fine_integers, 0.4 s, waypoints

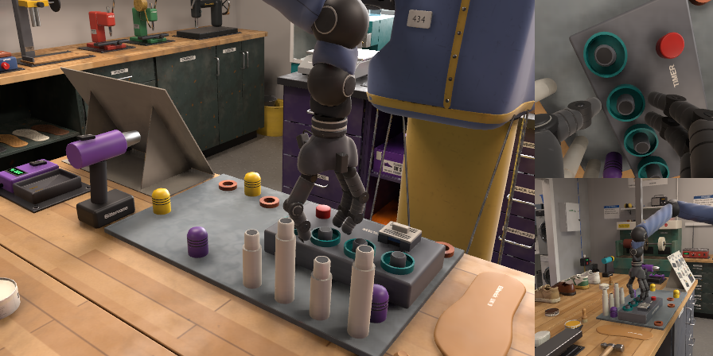R 727 41 973, 0 0 -100, -91 41 0, 60, tips 0 -42 177, 15 41 178, -15 40 178. Base. Camera 1459 473 1428, -73 -56 -39, -61 79 0
72719,4126,97346,17016,-26375,-65,5996,0,-4194,17677,1517,4059,17791,-1517,4045,17805,0,0,0

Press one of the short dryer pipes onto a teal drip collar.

78335,1513,102742,16930,-26434,-21,6066,0,-4189,17680,1517,4099,17797,-1517,4086,17810,-1,-7,-7
